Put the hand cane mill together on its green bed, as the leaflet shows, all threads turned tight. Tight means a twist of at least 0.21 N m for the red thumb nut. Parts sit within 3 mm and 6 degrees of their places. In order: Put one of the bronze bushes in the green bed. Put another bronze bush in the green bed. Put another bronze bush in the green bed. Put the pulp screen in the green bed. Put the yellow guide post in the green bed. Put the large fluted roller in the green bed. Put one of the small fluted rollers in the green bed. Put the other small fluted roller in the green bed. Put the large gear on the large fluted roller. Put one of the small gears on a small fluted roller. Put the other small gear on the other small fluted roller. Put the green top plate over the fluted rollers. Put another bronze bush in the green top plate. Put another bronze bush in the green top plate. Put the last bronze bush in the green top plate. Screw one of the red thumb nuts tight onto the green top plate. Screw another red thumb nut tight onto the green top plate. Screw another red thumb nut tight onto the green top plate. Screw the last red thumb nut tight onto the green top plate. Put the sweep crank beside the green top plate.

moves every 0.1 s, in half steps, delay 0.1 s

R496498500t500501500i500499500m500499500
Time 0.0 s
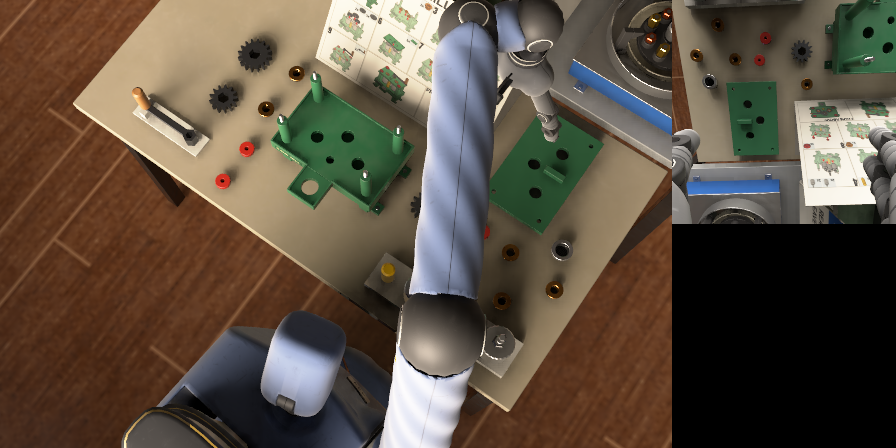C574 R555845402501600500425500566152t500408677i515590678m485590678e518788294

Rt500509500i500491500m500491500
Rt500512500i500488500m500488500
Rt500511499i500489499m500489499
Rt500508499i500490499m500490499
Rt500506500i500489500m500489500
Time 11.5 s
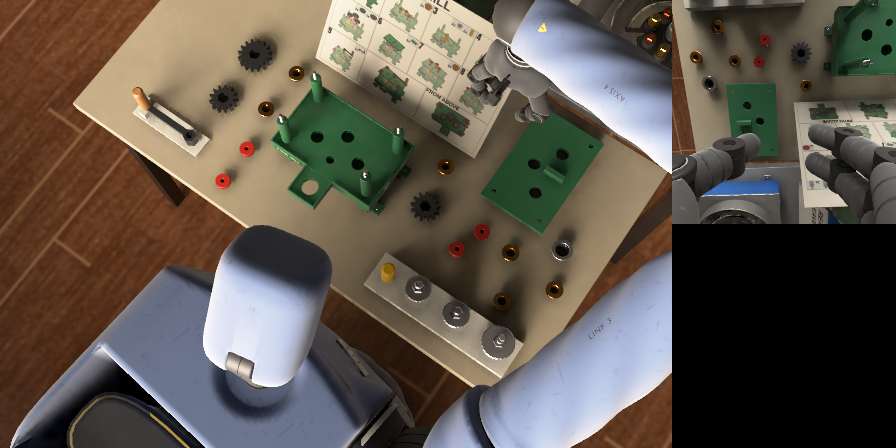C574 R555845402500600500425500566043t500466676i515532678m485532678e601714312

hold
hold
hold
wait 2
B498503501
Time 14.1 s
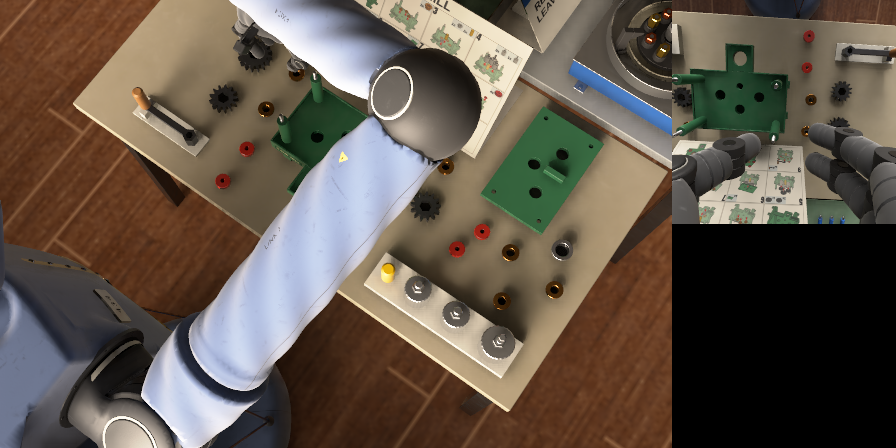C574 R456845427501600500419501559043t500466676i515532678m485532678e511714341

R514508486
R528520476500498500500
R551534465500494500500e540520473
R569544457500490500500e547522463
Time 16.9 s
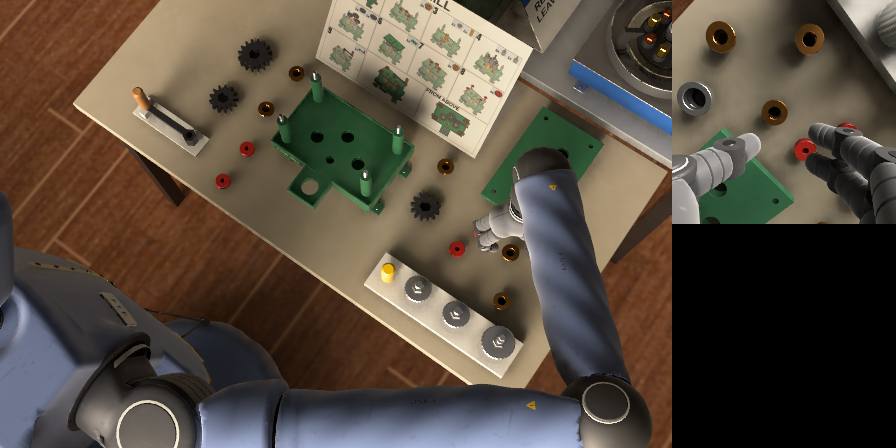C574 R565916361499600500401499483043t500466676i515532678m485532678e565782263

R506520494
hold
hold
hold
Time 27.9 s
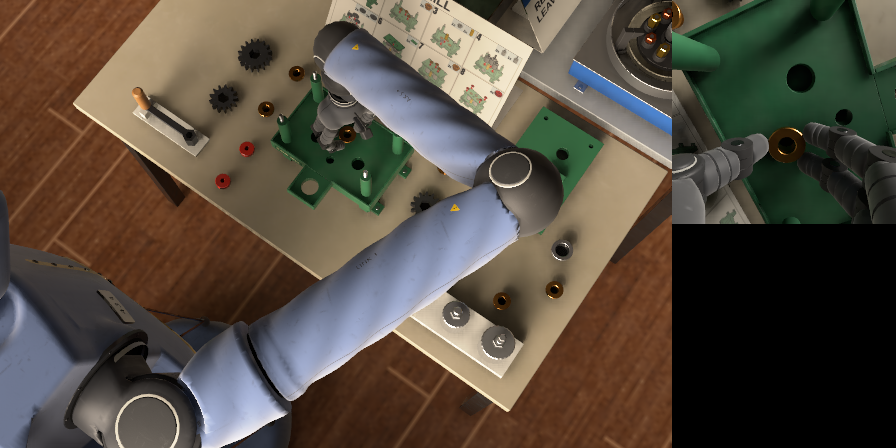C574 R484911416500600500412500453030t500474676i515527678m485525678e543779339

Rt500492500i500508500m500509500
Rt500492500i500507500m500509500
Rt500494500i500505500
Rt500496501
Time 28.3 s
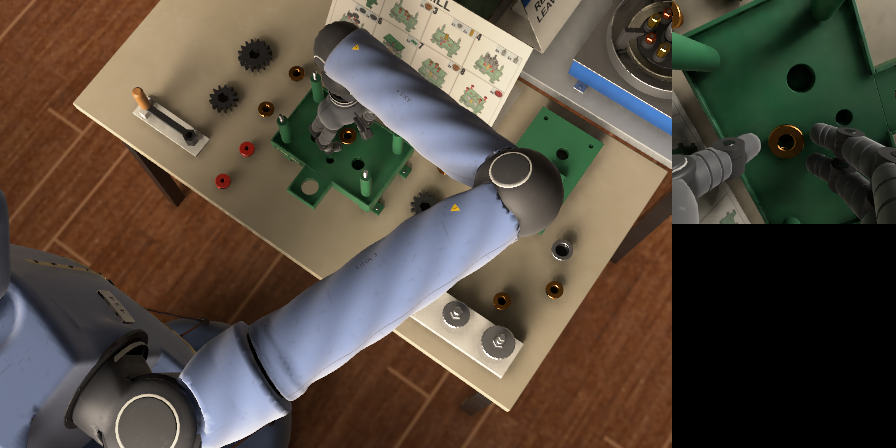C574 R484911416500600500412500453047t500464676i515535678m485534678e543779339

Rt500500501i500500501m500501500
Rt500506499i500495499m500495499
Rt500511498i500491499m500491499
Rt500512497i500491498m500491498
R498492500i500493499m500493499
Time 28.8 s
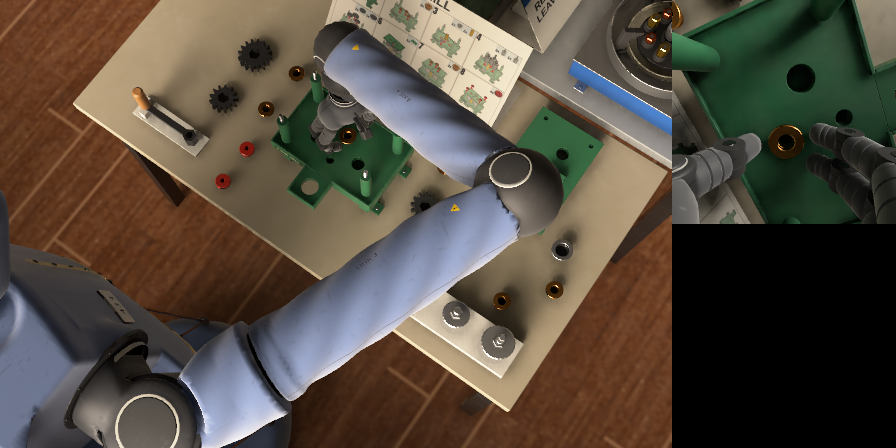C574 R484911416500600500412500453039t500469675i515531677m485531677e543779339

R498480500t500493502i500504501m500505501
R500460498i500506502
R506440498m500506502e504464484
R516422494e508450472
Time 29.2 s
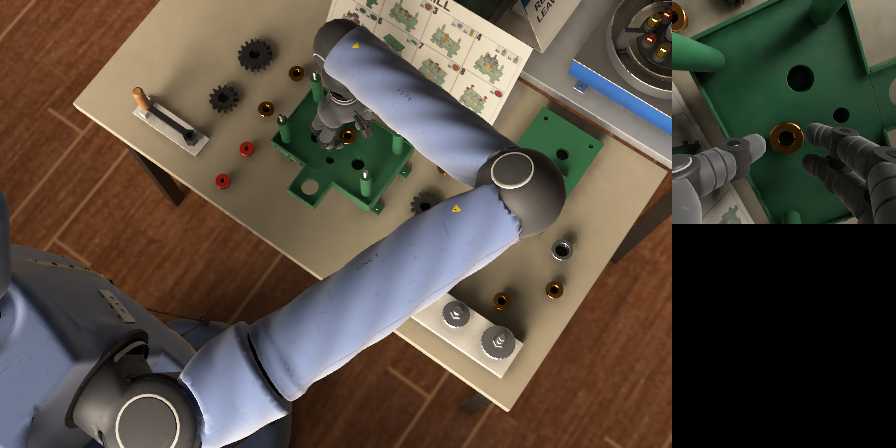C574 R485907416500600500412500453038t500469676i515530677m485530677e544776338

R530410491e513446460
R538410489498490500500e513448458
R536418491498474500500e511450460
R536434491500456500500e507454464
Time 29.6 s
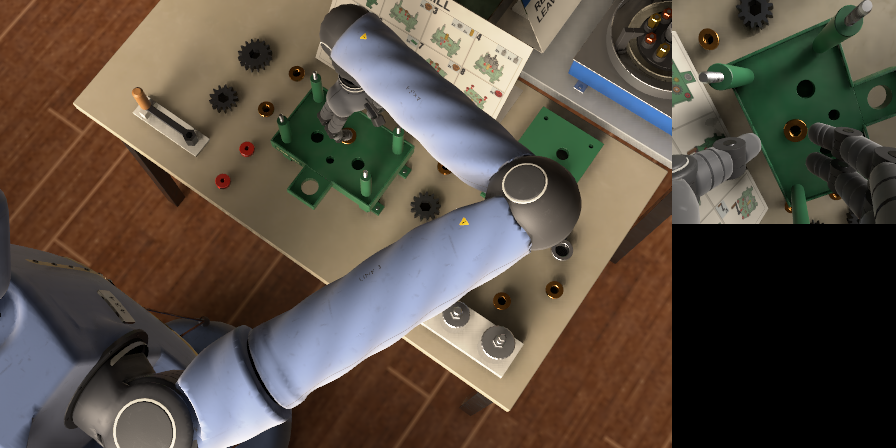C574 R492887414500600500415500448043t500467676i515532678m485533678e546762328

R538448491500438500500e505462468
R544464489500428500500e507468466
R550484485500426500500e507478470
R554504483500424500500
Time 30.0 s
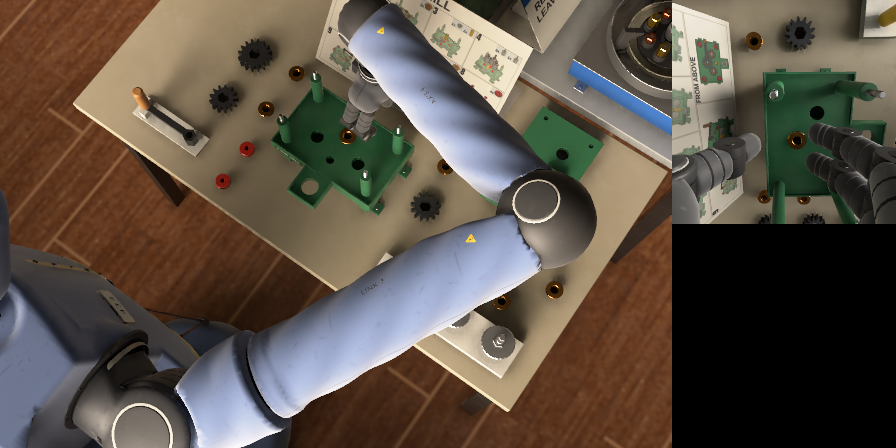C574 R501878412500600500447500415043t500467676i515532678m485533678e548754320

R552520485500424500500
R548536485500436500500
R550550485500454498500
R556562485502474498500e514530486
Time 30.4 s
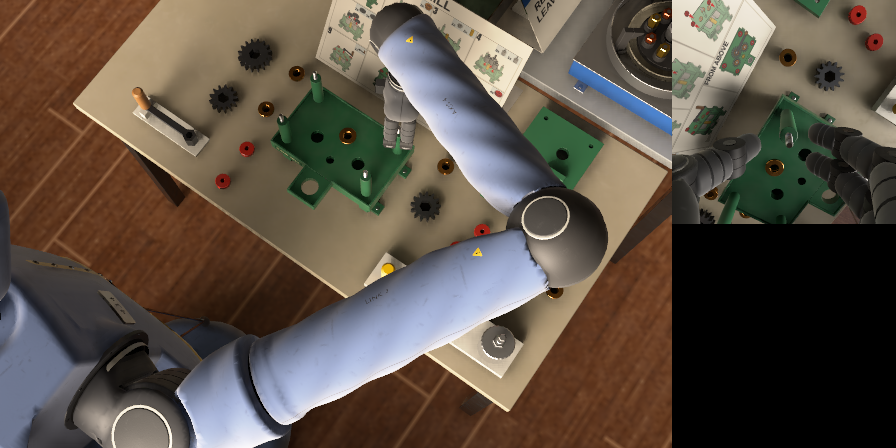C574 R513884408499600499496499400043t500467676i515532678m485533678e551756316

R560572487502490498500
R558580489
R556586493
R550590499
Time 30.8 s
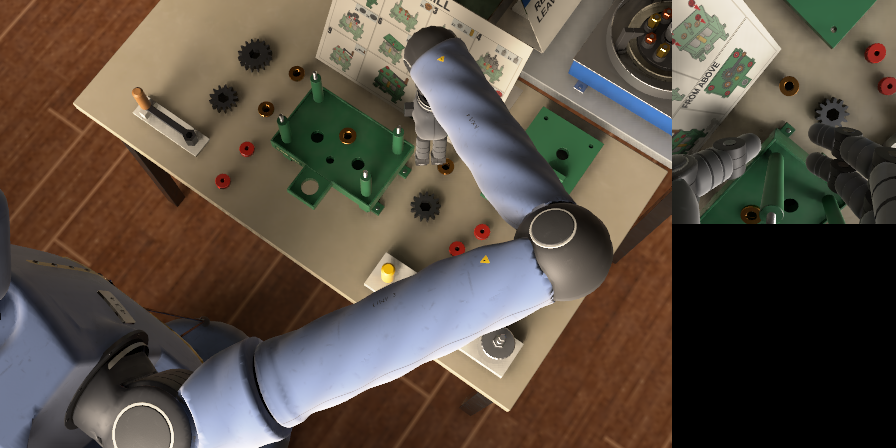C574 R525898406500600500504500400043t500467676i515532678m485533678e553762314

R542588501e506556512
R530576503e506560510
R518558500e508564502
R506536498e508556496
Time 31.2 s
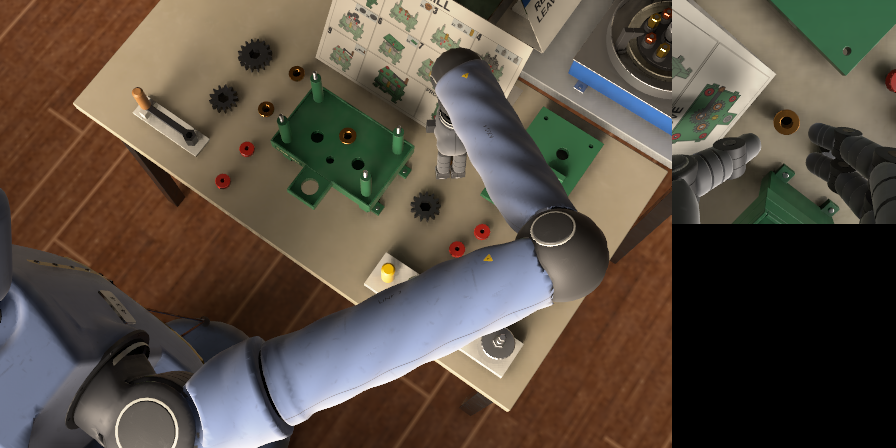C574 R535919407500600499504499400043t500467676i515532678m485533678e555778316

R500514498
hold
R496496500500500500500
hold
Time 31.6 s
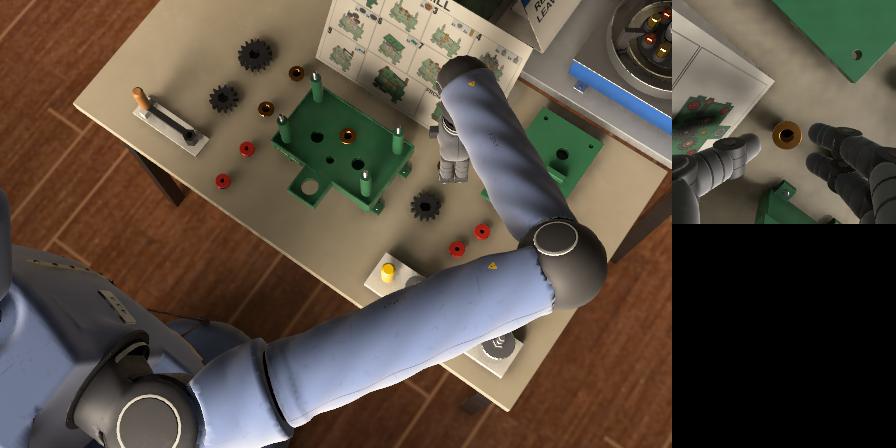C574 R536922406500600500503500400043t500467676i515532678m485533678e556781315

hold
R494516498
R492534496
R492542496
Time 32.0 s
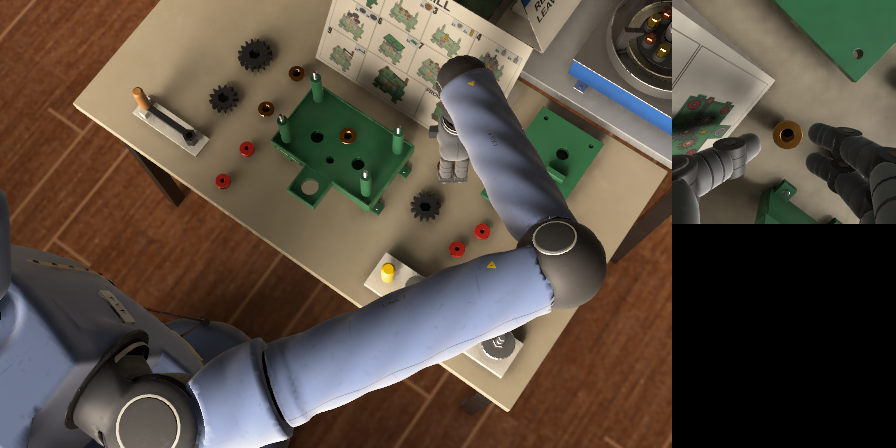C574 R536924406500600500503500400043t500467676i515532678m485533678e556782315

R494538496
R496530498
R498518498
R498508498
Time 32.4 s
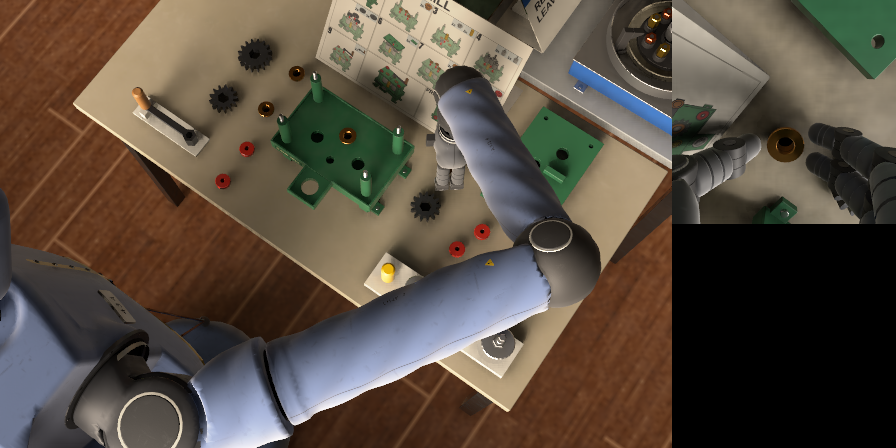C574 R535933406499600500503500400043t500467676i515532678m485533678e555788317

hold
hold
R498498498
R498494498t500499500i500501500
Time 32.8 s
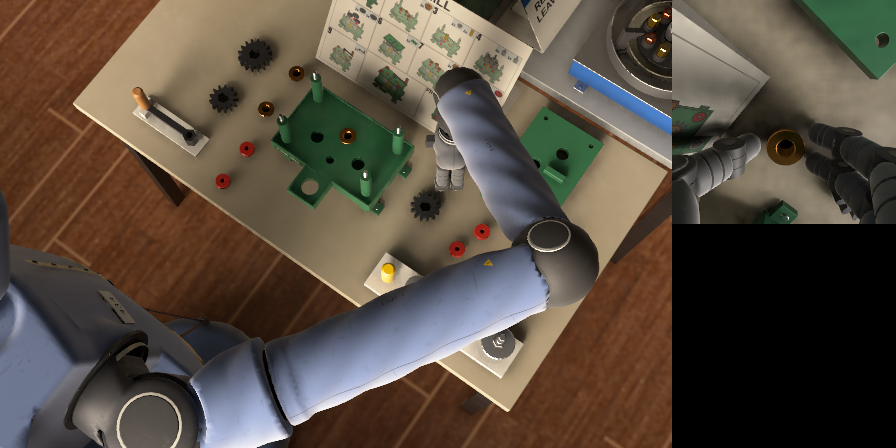C574 R535933406500600500503500400043t500466676i515532678m485532678e555788317

R498492500
hold
hold
hold
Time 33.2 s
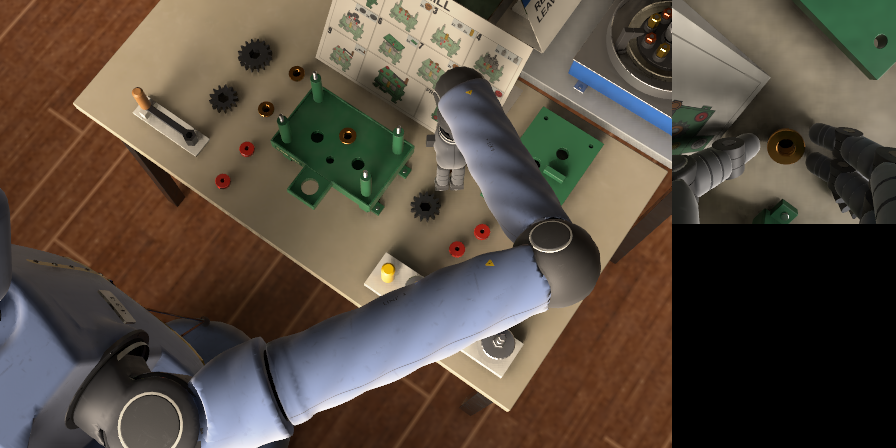C574 R535932406500600500503500400044t500466676i515533678m485532678e556787316

Rt500504500i500496500m500495500
Rt500512500i500488500m500488500
hold
Rt500503499i500498499m500497499
Rt500505498i500496498m500495498
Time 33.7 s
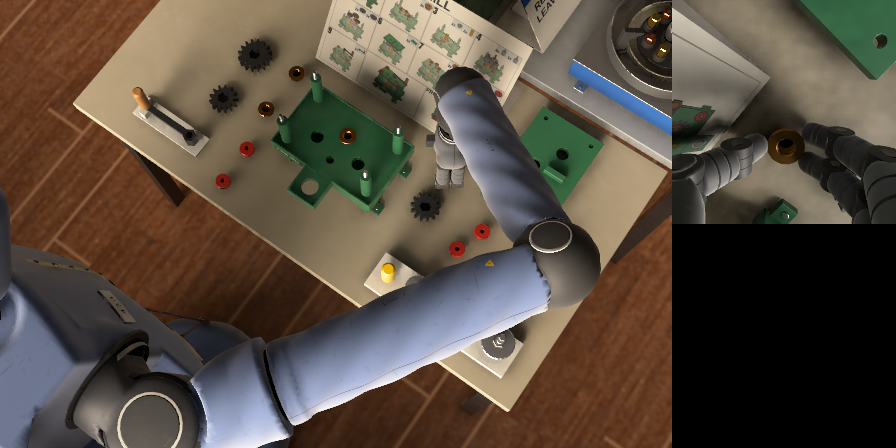C574 R535932406500600500503500400027t500474677i515524678m485524679e556787316

Rt500510496i500493497m500492497
Rt500511497i500492498
Ri500492498m500492498
hold
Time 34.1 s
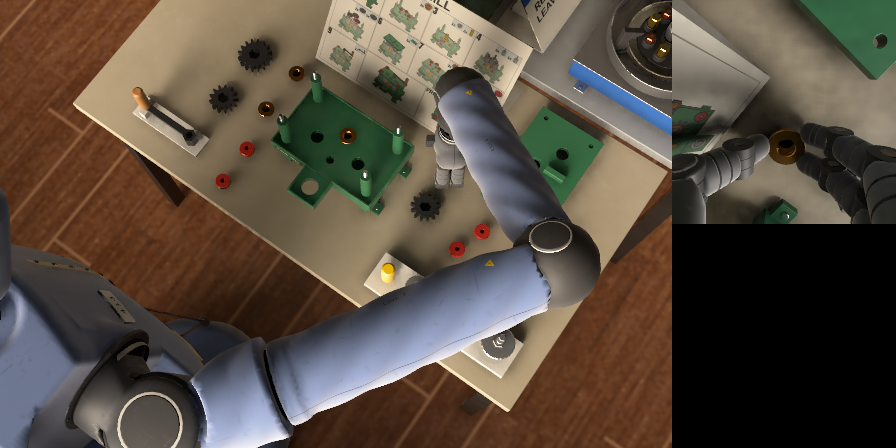C574 R535933406500600500503500400025t500476676i515524677m485523678e556788316

Rm500491498
hold
hold
hold
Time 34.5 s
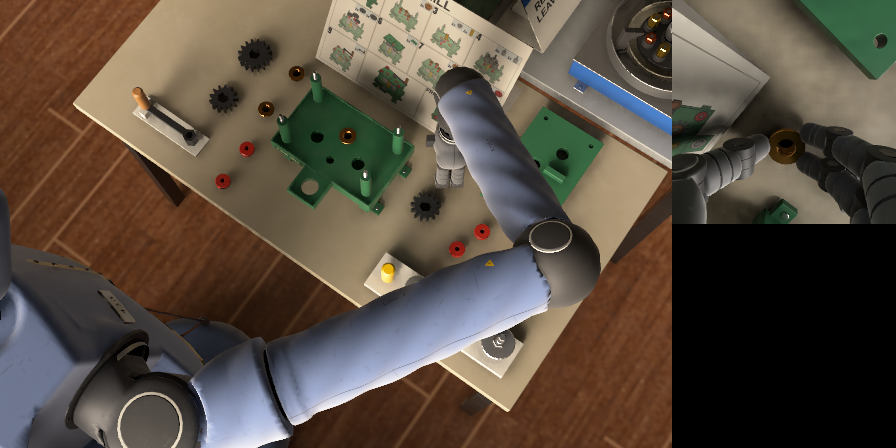C574 R535932406500600500503500400025t500475676i515524677m485523678e556788316

R498484498
R496470498
R492448500
R488430500e500462492
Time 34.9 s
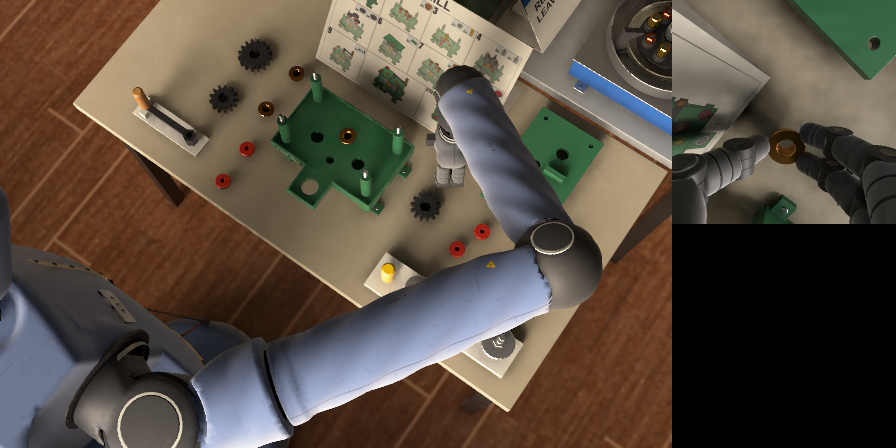C574 R535930406500600500503500400025t500475676i515524677m485523678e556786315

R478412498e498446490
R470402493
R466396495
R464396495498496500500
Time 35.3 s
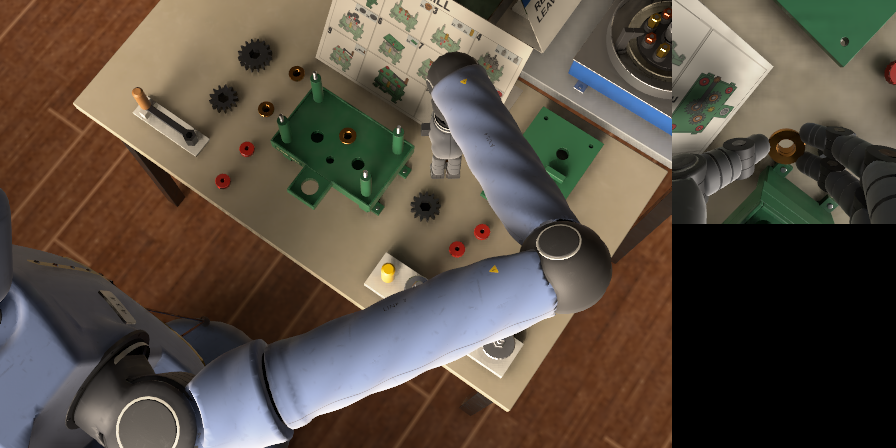C574 R531913405500600501503501400025t500475676i515524677m485523678e556775312

R462398493498492500500
R462398493498488500500e492444490
R460400495498486500500e490442492
R454402497498486500500e486444498
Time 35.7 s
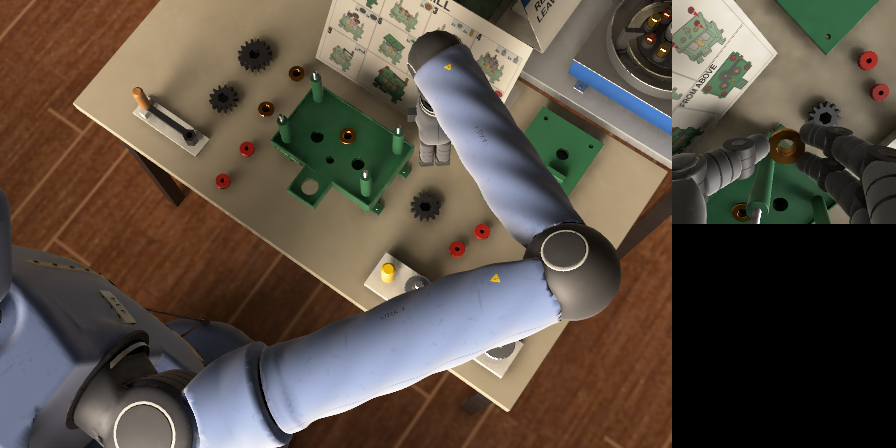C574 R524891403500600501509501400025t500475676i515524677m485523678e555763308

R436416499498486502500e484454506
R420434503498486502500e482462518
R408466506498484500500
R398494512500484500500
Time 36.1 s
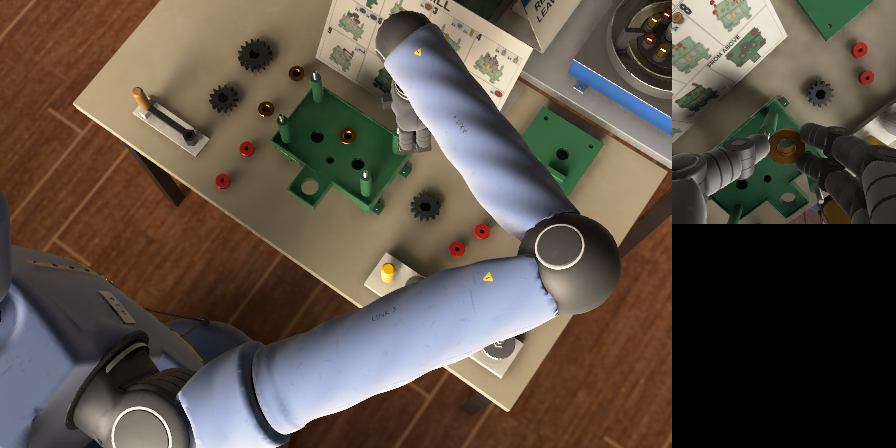C574 R511874403500600500519500402025t500475676i515524677m485523678e552751309

R398522516500486502500
R402536518500486502500e475520570
R410550520498486500500
R418560525500484500500
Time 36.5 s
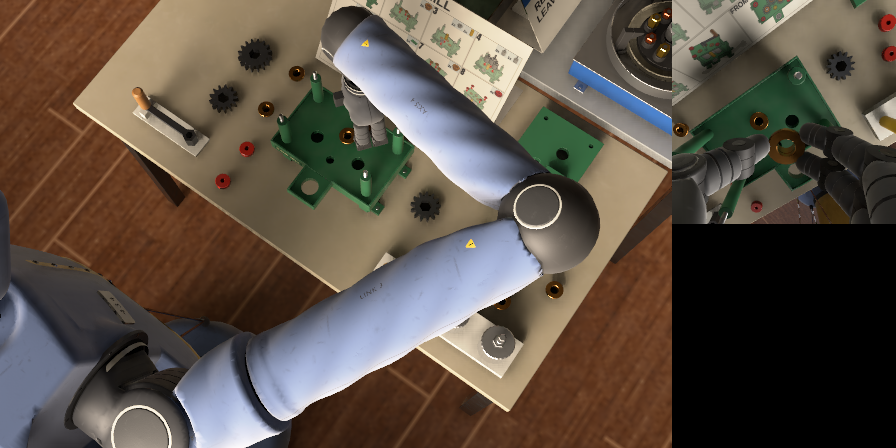C574 R488878407500600500531500405025t500475676i515524677m485523678e544753327

R430568529502484502500
R439576529500486502500
R448580527500490500500e473556566
R454578525502492500500e477554554
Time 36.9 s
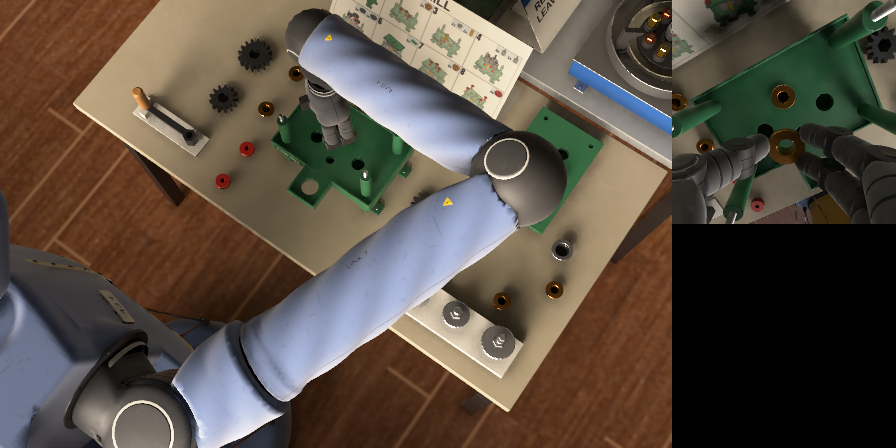C574 R475892412500600499540499409025t500475676i515524677m485523678e540761339

R470562517e485544534
R486546506
R494522500
hold
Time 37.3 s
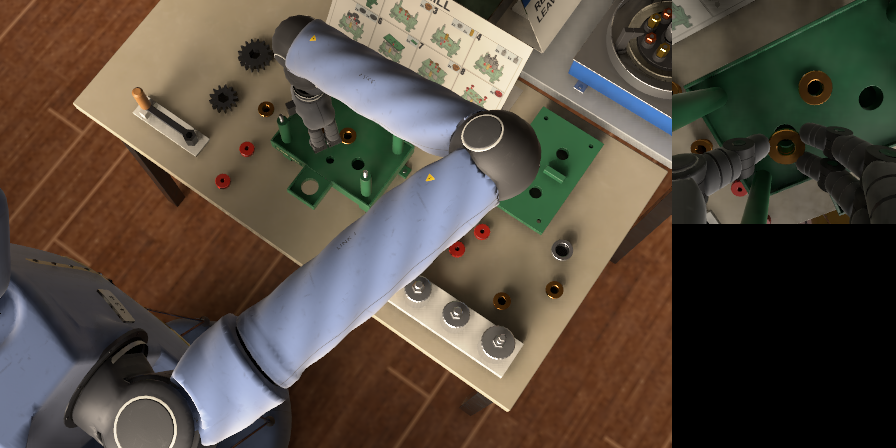C574 R468908416500600499544499410025t500475676i515524677m485523678e535771349

hold
hold
hold
R498504500
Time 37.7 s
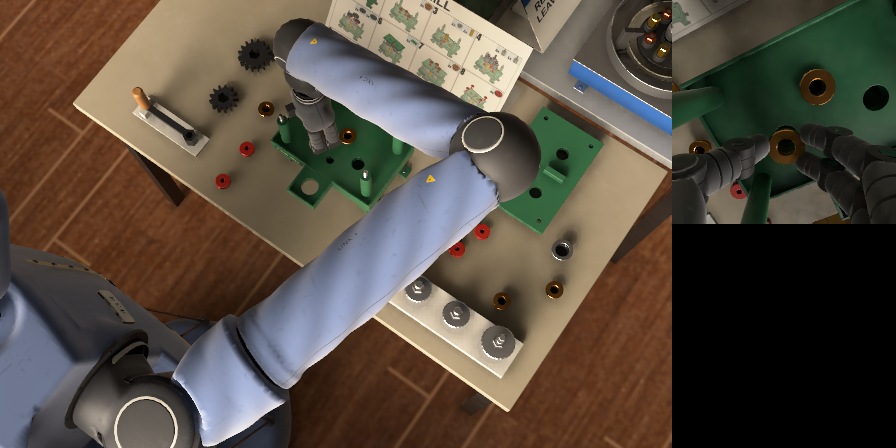C574 R468908416500600500544500410025t500475676i515524677m485523678e535771349

R498512498
R496512498
R496506500
R496504500
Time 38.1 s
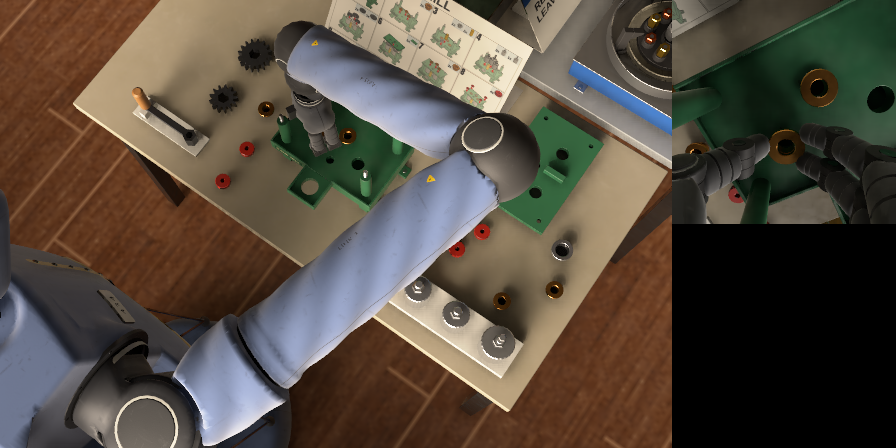C574 R468910416500600500544500410025t500475676i515524677m485523678e535773349

R498504498
R498502498
hold
hold
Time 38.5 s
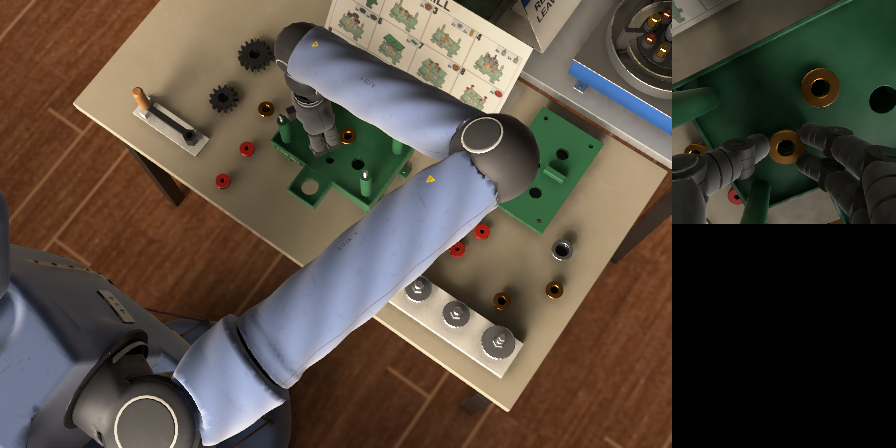C574 R468911416500600500544500410025t500475676i515523677m485523678e535773349

R498496500
R496494498
R496494498
R496496500
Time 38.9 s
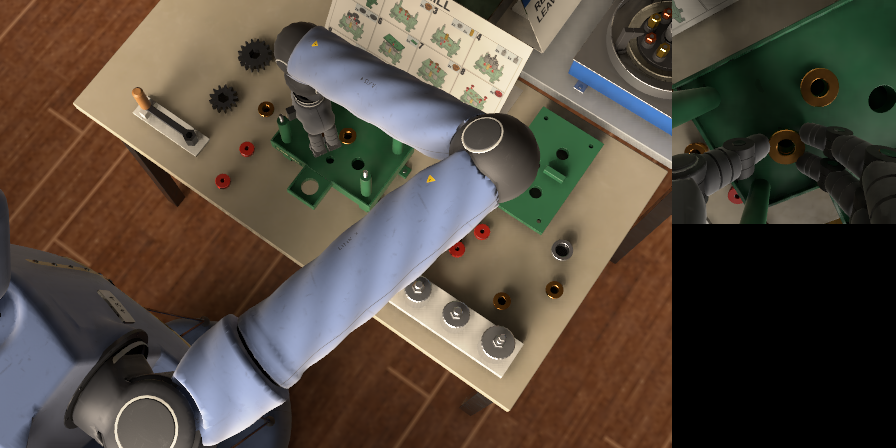C574 R468910416500600500544500410025t500475676i515523677m485523678e535773349

R498500500
R498504500
Ri500494499m500491497
hold
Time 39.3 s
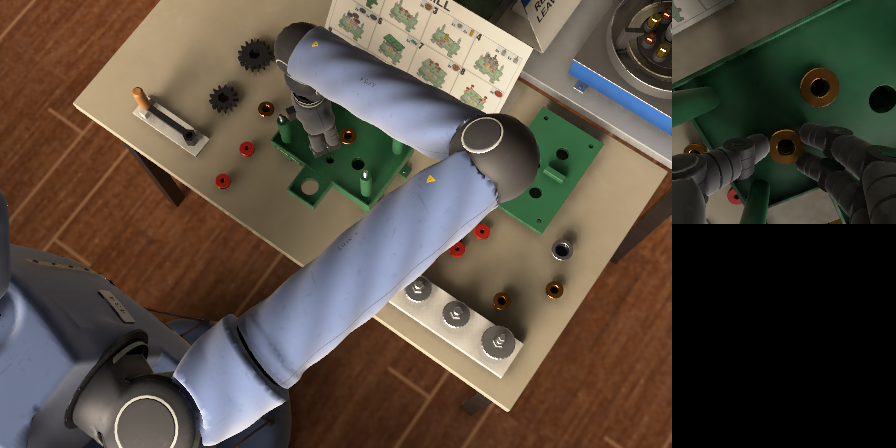C574 R468911416500600500544500410025t500475676i515524677m485523678e535774349

hold
Rt500505498i500497499m500496498
Rt500499500i500500499m500500501
Rt500498500i500502500m500501500
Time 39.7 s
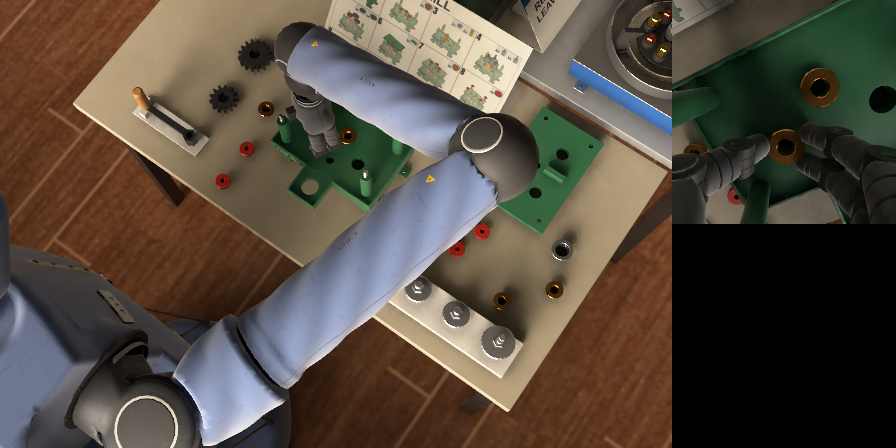C574 R468911416500600500544500410026t500475676i515524678m485523678e535774349

Rt500498500i500503500m500503500
Rt500497500i500504500m500504500
Rt500493500i500507500m500510500
Rt500492500i500508500m500510500
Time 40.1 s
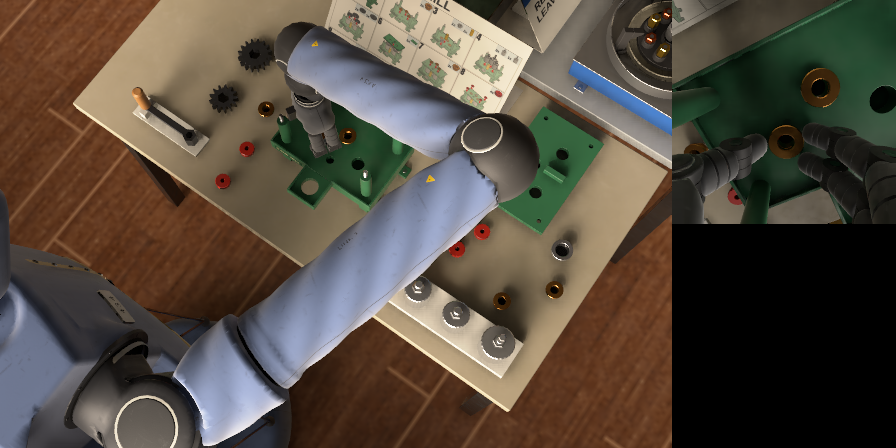C574 R468911416500600500544500410034t500470676i515528677m485527678e535774349

Rt500492500i500507500m500510500
Ri500505501
hold
Rt500504500i500498500m500497500
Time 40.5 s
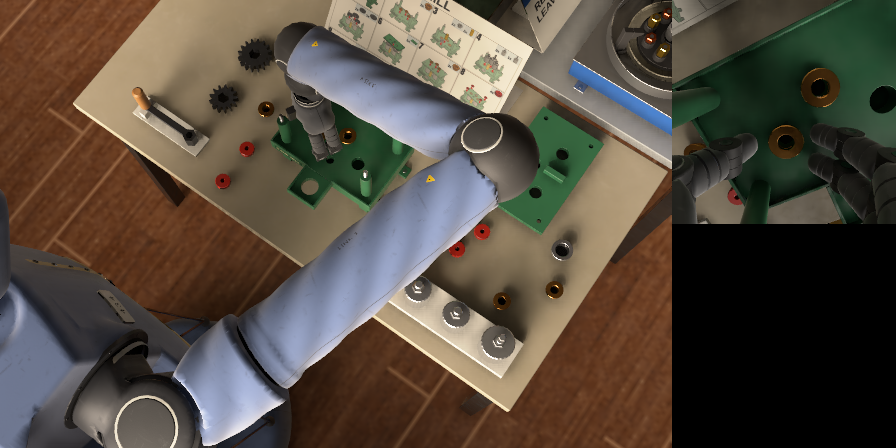C574 R468911416500600500544500410049t500463676i515534678m485536678e535774349

Rt500509498i500495499m500492499
Rt500513497i500491498m500489498
R496500500t500510498i500492499
Rt500495502i500503501m500504501
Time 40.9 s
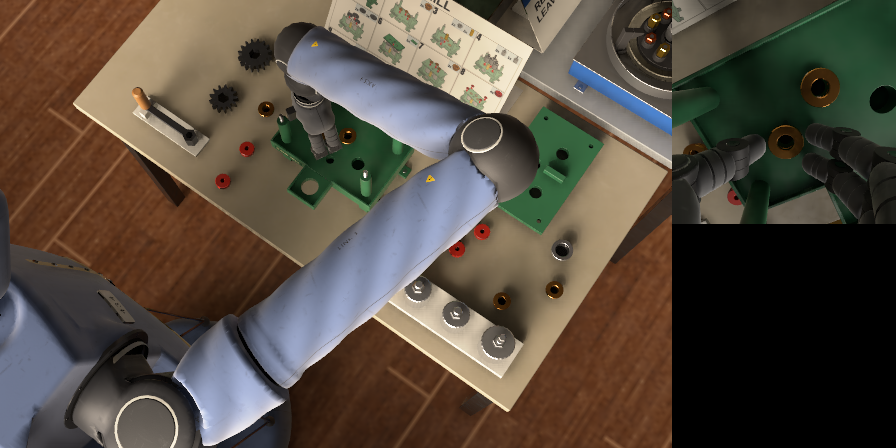C574 R468911416500600500544500410029t500475674i515526676m485526676e535774349

Ri500506502
Rt500492502i500508502m500506502
Rt500495501i500506502m500503501
R498494498
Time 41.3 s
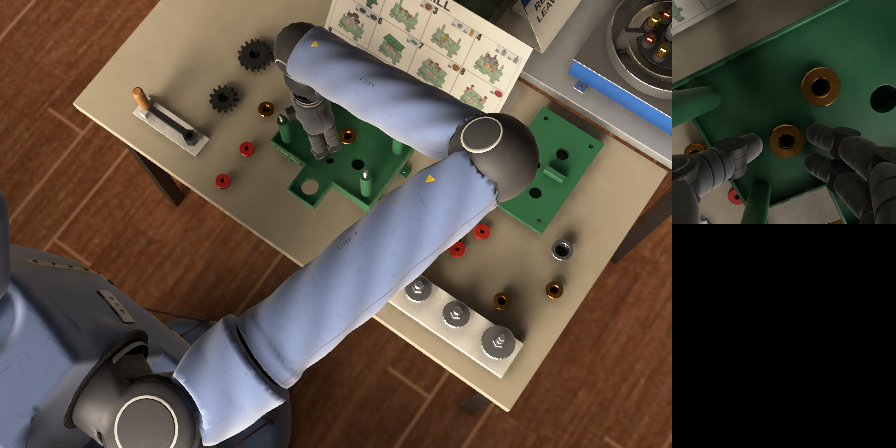C574 R468911416500600500544500410041t500467676i515531677m485531678e535774349

R498484498t500498501i500505502m500502501
R498466502t500500501i500502500m500501500
R494444506t500501500i500499499
R488424512i500498499
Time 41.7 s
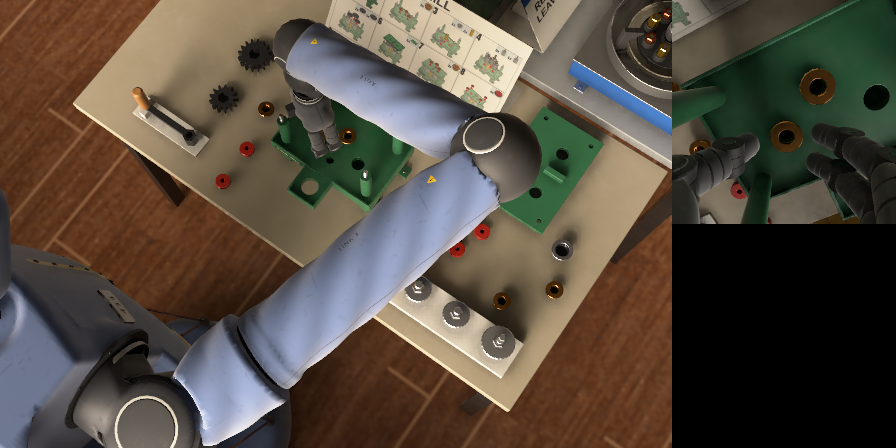C574 R468906417500600500544500410046t500465677i515535679m485533678e536772348

R482410522e484440502
R474406528i500499500m500499500
R471410532498504500500
R471426532498514500500
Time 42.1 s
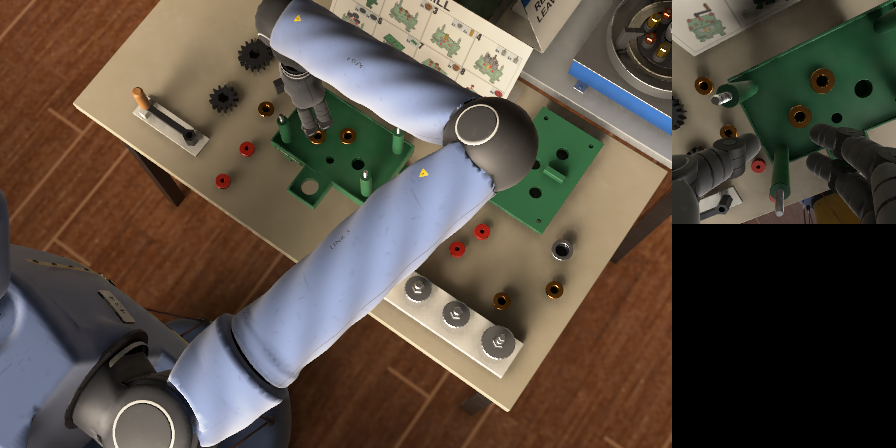C574 R463885422500600500543500410044t500466677i515533678m485533678e531757349

R471444532500526500500
R465464533500534500500
R461484537498536500500
R457506537500536500500
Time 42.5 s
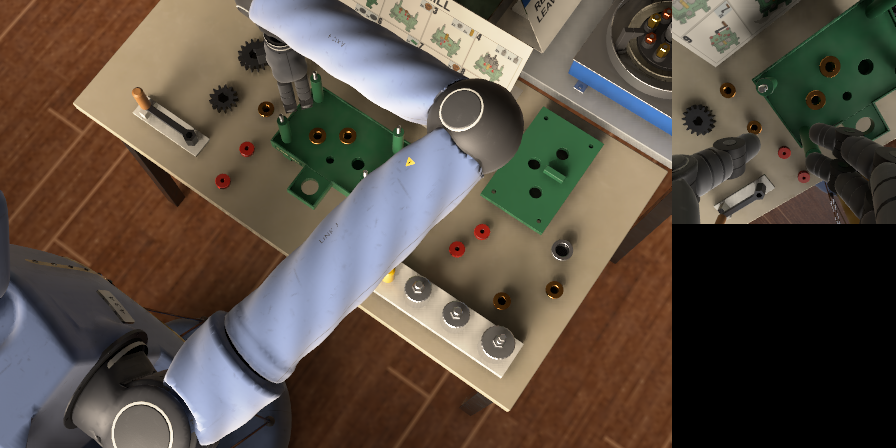C574 R458877429500600500524500403044t500466677i515533678m485532678e527754352

R457524533500536500500
R461536529500536498500e475536540
R468542525500536498500e475538538
R468554519500528500500e479546534
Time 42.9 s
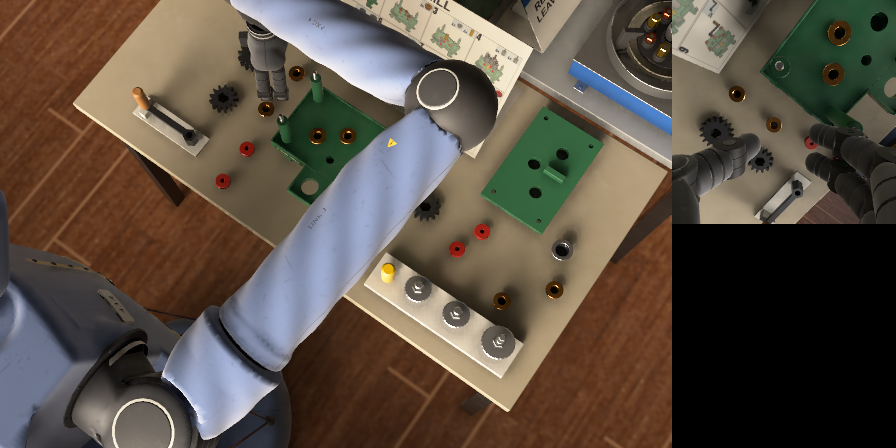C574 R450883436500600499497499400044t500466677i515533678m485532678e521760362

R468572517502516500500
R468586515502506500500
R472594510
R474596506
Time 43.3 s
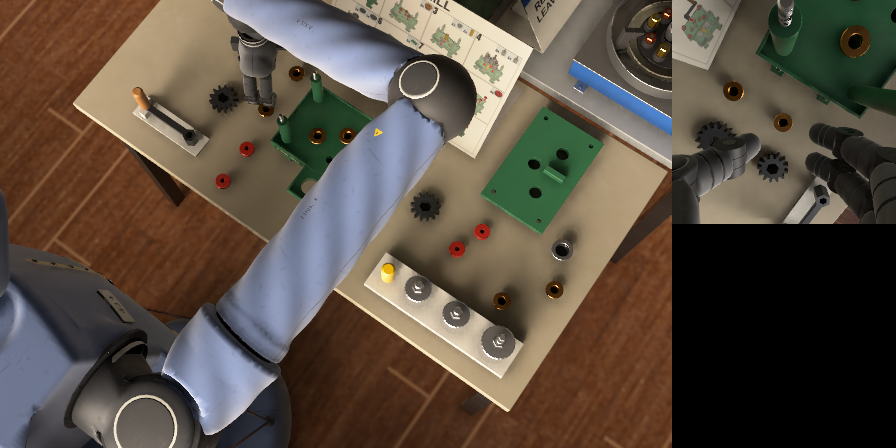C574 R443900440500600499486499401044t500466677i515533678m485532678e516771369

R476592506
R482580504e482554520
R490560502
R492536500
